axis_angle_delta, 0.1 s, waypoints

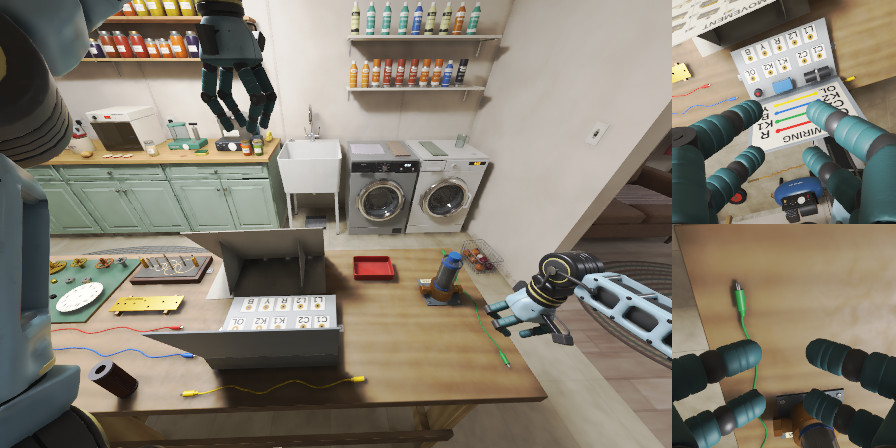R 548 -286 135, -1 9 -100, -27 96 9, 23, tips 19 -20 109, 19 20 109, -19 20 109, -19 -20 109. L 491 303 588, 0 0 -100, 0 -100 0, 28, tips 19 22 131, 19 -22 131, -19 -22 131, -19 22 131. Base. Camera 139 26 672, 77 25 -59, 30 -95 0

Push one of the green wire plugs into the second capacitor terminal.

right position: -1.9 -4.6 -5.1; rotation: -0.96 -0.18 0.22 4.6; gripper: 2.3; thumb: 0.0 -0.1 0.0; index: 0.0 0.0 -0.1; middle: 0.0 0.0 -0.1; ring: 0.0 0.0 0.0
left position: 0.0 0.0 0.0; rotation: -0.86 -0.44 0.23 0.1; thumb: 0.0 0.0 0.0; index: 0.0 -0.1 0.0; middle: 0.0 -0.1 0.0; ring: 0.0 0.1 0.0
base: 0.0 0.0 0.0
